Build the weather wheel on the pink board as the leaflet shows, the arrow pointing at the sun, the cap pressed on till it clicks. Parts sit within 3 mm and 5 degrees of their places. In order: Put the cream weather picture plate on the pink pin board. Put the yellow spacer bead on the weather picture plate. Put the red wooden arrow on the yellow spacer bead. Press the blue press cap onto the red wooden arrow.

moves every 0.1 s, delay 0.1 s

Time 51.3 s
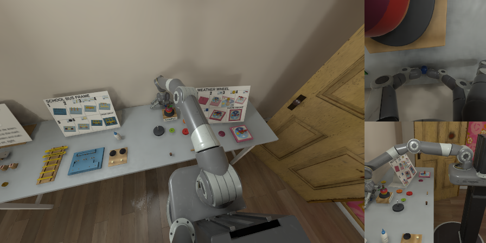C554 R459712447500600510400500494010t500480659i530624657m500513661r470622660e503605360

R500495500t500508495i500493506m500486491r500492506
R501488500t500510495i500492506m500486492r500494505
R501481500i500492506r500496503
R504470497i500492506r500498501
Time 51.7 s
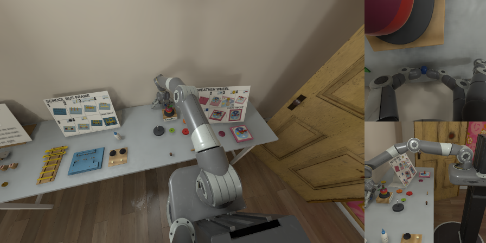C554 R460708447500599510400500494010t500479658i530615665m500512660r470610669e503603360

R509461492i500492505
R517453485i500492505r500498501
R525451478i500493504r500496503
R533453472i500492504r500494503e533442480
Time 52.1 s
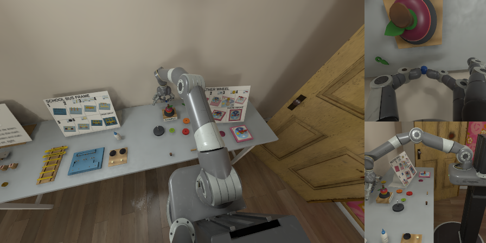C554 R465690442499599511400500494010t500479659i530606671m500512660r470608670e509586357

R538458467r500496502
R541463465i500494503r500499500
R541467464i500494503r500497501
R543473464
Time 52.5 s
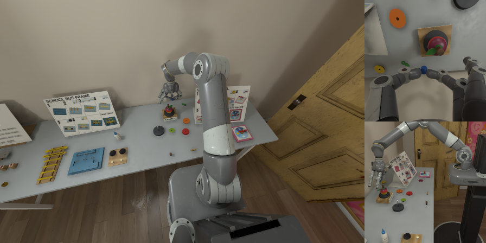C554 R482672428499599511400500494010t500479659i530598675m500512660r470604672e523561345

R546479466i500497501r500495503
R550487468r500495502
R552493470
R555501473
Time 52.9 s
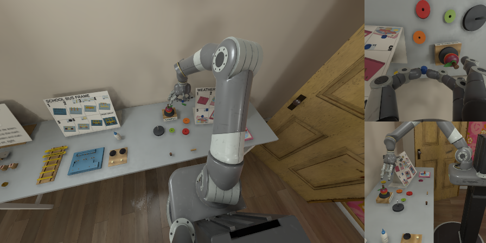C554 R502664413499599511400500494010t500479659i530594676m500512660r470597675e535544330

R557507475r500498501
R557512478
R557514480
R557515481
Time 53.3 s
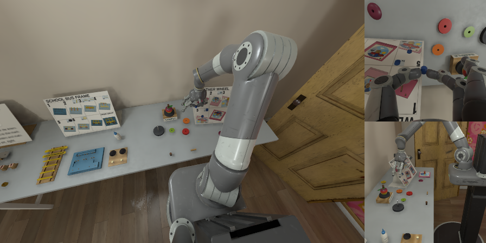C554 R527668402499599510400500494010t500479659i530595676m500512660r470595676e545538320

R558515481
R558514481
R558513482
R557513481
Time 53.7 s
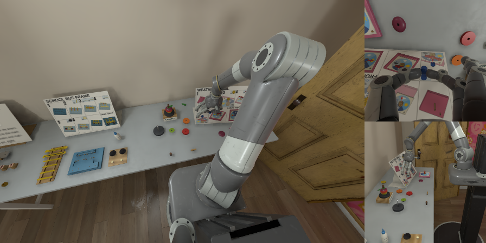C554 R553674393499600510400500494010t500479659i530595676m500512660r470595677e555537315

R557512481
R557511481
R557511481
R557512481
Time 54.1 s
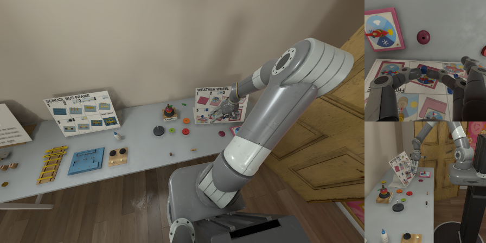C554 R579679385499600510400500494010t500479659i530595676m500512660r470594677e566539311

R557512482
R555512483
R552514483
R544517485
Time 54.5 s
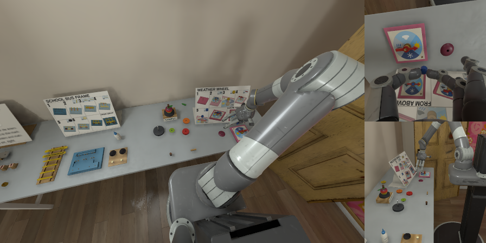C554 R604685377499600510400499494010t500479659i530595676m500512660r470594677e579544307

R534519488
R521519493
R510517497
R502512499
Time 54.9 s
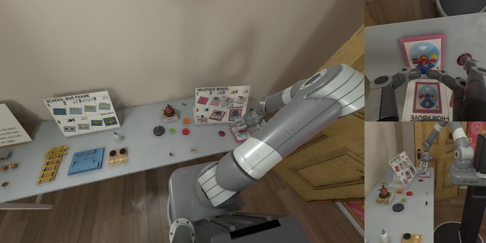C554 R617693372499600510400499494010t500479659i530595676m500512660r470594677e588550306

R500506500
R499502500
hold
hold
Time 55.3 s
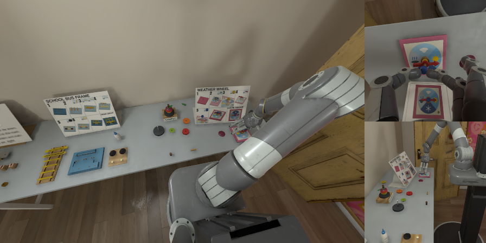C554 R617696372499600510400500494010t500479659i530595676m500512660r470594677e590552307

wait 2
R499500500
R498501499
R498502499
R499504500
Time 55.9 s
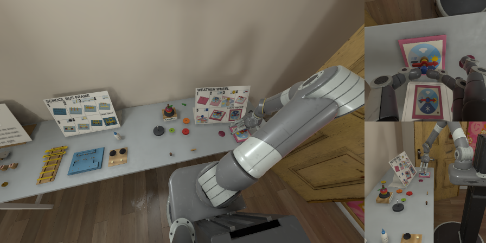C554 R616696372499600510400500494010t500479659i530595676m500512660r470594677e590552307

R500505500
R500505500
R500504499
R500506499
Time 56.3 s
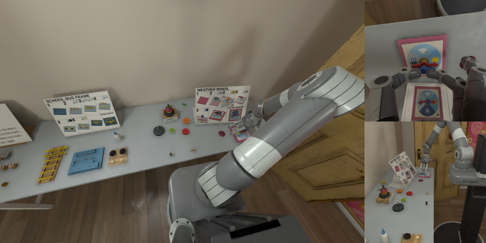C554 R616698372500600510400500494010t500479659i530595676m500512660r470594677e590553308

R499506500
R499505501
R499505501
R499505501
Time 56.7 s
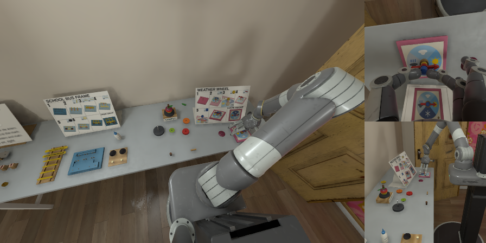C554 R617700372500600510400500494010t500479658i530595676m500512660r470594677e591554309

hold
hold
R499502501
R499500501
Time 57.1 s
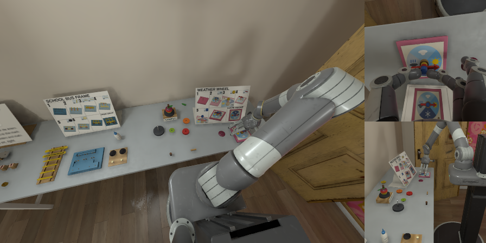C554 R617700372500600510400500494010t500479658i530595676m500513660r470594677e591554309

R499498501
R499497501
hold
hold
R500500500
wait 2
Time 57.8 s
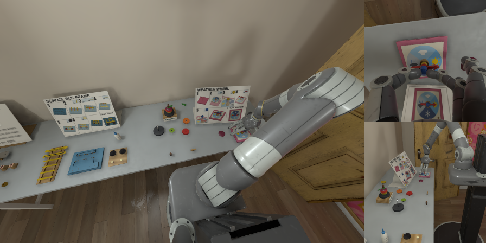C554 R616699371500600510400500494010t500479659i530595676m500512661r470594677e591554308

hold
Rt500506497m500491496
Rt500501499m500498499
Rt500499500m500501500
Rt500497500m500503500
Rt500496500m500505500
Rt500492500i500509496m500510500r500509496
Rt500486501i500517491m500517500r500517491
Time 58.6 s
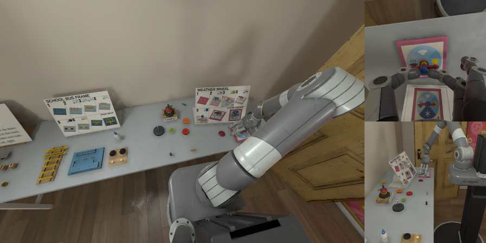C554 R616699372499600510400500494016t500476659i530595676m500516661r470595676e591554308

Rt500490500i500517491r500523486
Ri500516489r500519487
Rt500498500i500514489r500512491
R500499500t500500499i500511491r500508493
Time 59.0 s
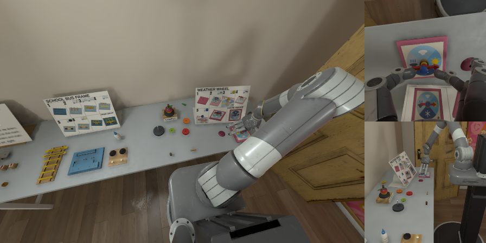C554 R616699371499600510400500494041t500466658i530614665m500531661r470618663e591554308

R500496501i500508494
R500492501i500504497
R500486501m500500499
R499479500r500501499
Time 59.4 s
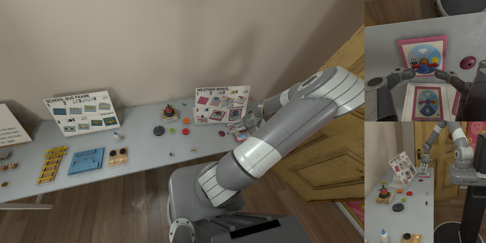C554 R616697372499600510400500494042t500466658i530625657m500531661r470624658e590553308

R498469498
R496461495
R493455492
R491455490
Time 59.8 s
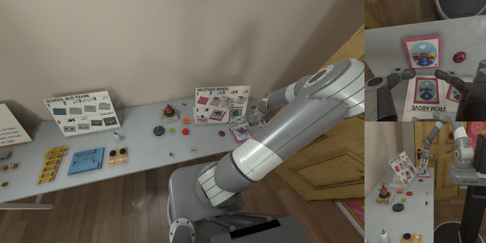C554 R615682370500599510400500494042t500466658i530625657m500531660r470624657e585545302

R490459489
R491466489
R493475491
R494484493
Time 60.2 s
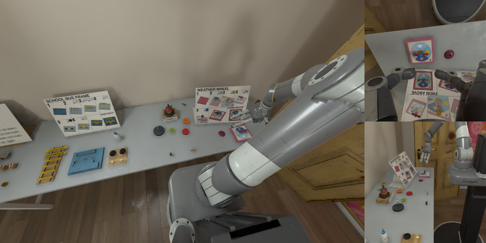C554 R611665366500599510400501494042t500466658i530625657m500531660r470624657e574535292

R497491496
R499496499
R500499500
hold
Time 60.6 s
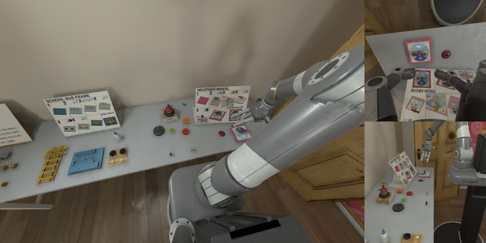C554 R610661364500600510400500494042t500466658i530625657m500531660r470624657e570533290

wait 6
R499500500
hold
hold
hold
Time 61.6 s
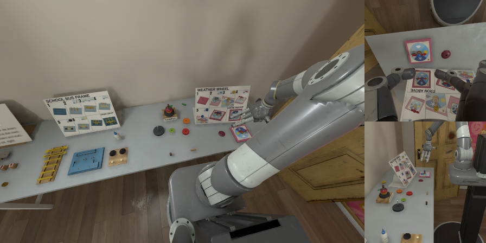C554 R610661364499600510400500494042t500466658i530625657m500531660r470624657e570533290

hold
hold
hold
hold
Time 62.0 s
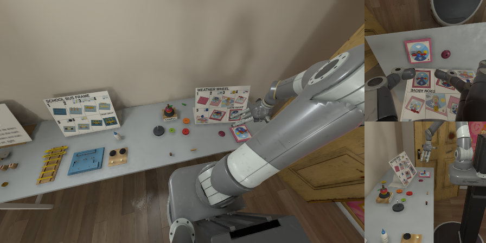C554 R610661364499600510400500494042t500466658i530625657m500531660r470624657e570533290

hold
hold
hold
hold
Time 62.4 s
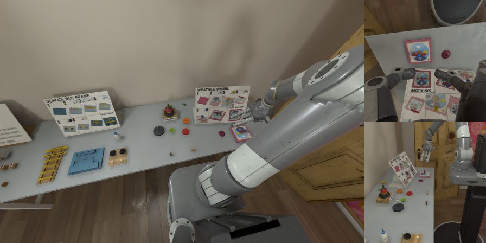C554 R610661364499600510400500494042t500466658i530625657m500531660r470624657e570533290

done
